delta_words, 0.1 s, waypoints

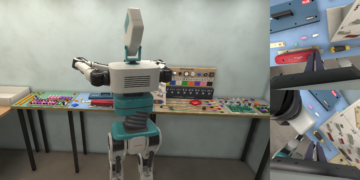R -49 543 1402, 0 100 0, 78 0 63, 12. L -175 624 1442, 1 100 0, 100 -1 -2, 7. Base. Camera 712, 1 35 94, 100 -2 0

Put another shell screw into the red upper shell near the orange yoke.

R right 0 tipaway 0 L down 1 tipaway 0 close 2
